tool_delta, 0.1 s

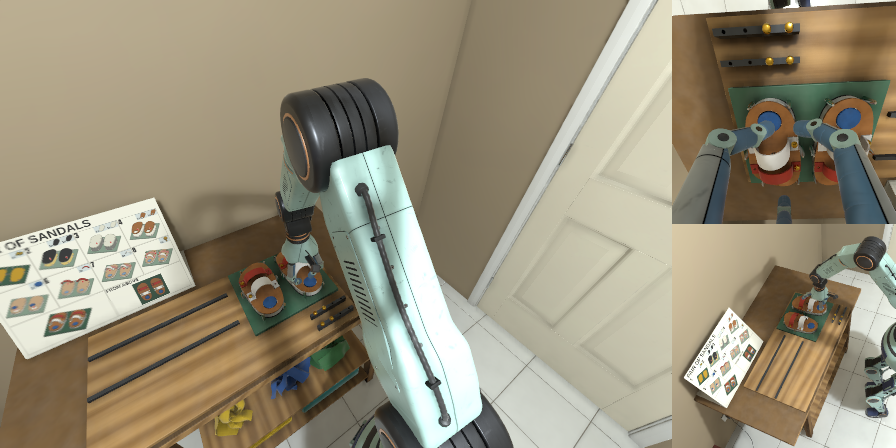R -95 625 506, 0 100 0, -100 0 -2, 80, tips 0 -21 147, 19 10 147, -88 51 135. Base. Camera 737, 0 65 76, 100 0 0

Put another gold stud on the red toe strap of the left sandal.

R505496500501501481499i500500500m500500500 B500500500
